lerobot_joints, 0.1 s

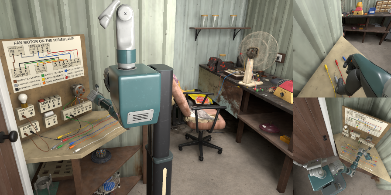R joints -17 19 64 100 -25 -101 134, 33 -675 890, -2 -63 -78, -99 14 -8, 22, tips 17 21 106, 17 72 108, 7 43 74, -10 40 66, -21 39 60. Torso joints 770. Base. Camera 248 788 1520, -31 -88 -35, -94 34 0
{"j1.pos": -17.1, "j2.pos": 18.6, "j3.pos": 64.4, "j4.pos": 99.6, "j5.pos": -24.9, "j6.pos": -101.2, "j7.pos": 134.1, "grip.pos": 22, "thumb_x.pos": 16.7, "thumb_y.pos": 21.4, "thumb_z.pos": 106.5, "index_x.pos": 16.6, "index_y.pos": 72.5, "index_z.pos": 107.7, "middle_x.pos": 6.6, "middle_y.pos": 43.5, "middle_z.pos": 74.5, "ring_x.pos": -9.6, "ring_y.pos": 40.4, "ring_z.pos": 66.4, "little_x.pos": -21.0, "little_y.pos": 39.0, "little_z.pos": 59.6, "t1.pos": 769.6, "forward.pos": 0.0, "left.pos": 0.0, "turn_left.pos": 0.0}

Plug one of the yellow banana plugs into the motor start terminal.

{"j1.pos": -18.4, "j2.pos": 23.4, "j3.pos": 69.1, "j4.pos": 90.1, "j5.pos": -22.8, "j6.pos": -99.2, "j7.pos": 132.4, "grip.pos": 23, "thumb_x.pos": 16.6, "thumb_y.pos": 21.3, "thumb_z.pos": 106.5, "index_x.pos": 16.5, "index_y.pos": 72.9, "index_z.pos": 107.6, "middle_x.pos": 6.6, "middle_y.pos": 43.5, "middle_z.pos": 74.5, "ring_x.pos": -9.7, "ring_y.pos": 40.4, "ring_z.pos": 66.5, "little_x.pos": -20.7, "little_y.pos": 38.9, "little_z.pos": 59.7, "t1.pos": 770.5, "forward.pos": 0.1, "left.pos": -0.1, "turn_left.pos": 0.0}
